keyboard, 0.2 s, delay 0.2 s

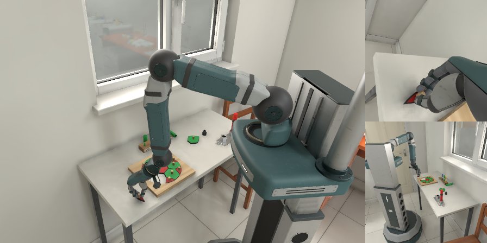R -149 824 740, 7 100 4, -99 7 14, 4, tips 16 36 124, 24 56 126, 6 56 126. Base. Camera 859, 2 52 85, 100 -4 0

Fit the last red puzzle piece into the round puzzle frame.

> d10 r6 w48 k1 e8 j1 x4
